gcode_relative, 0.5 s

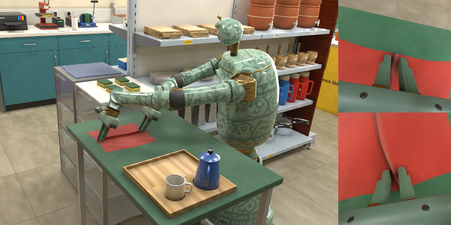R 569 140 817, 44 26 -86, 49 -87 -1, 15. L 754 260 816, 36 24 -90, 54 -84 0, 15. Base. Camera 488 1672 1544, -3 -92 -38, -100 1 6

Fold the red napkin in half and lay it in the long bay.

T1 G91 G1 X0.3 Y0.0 Z1.7 A0.0 B0.0 C0.0 S15.0
T2 G91 G1 X-0.3 Y0.9 Z1.0
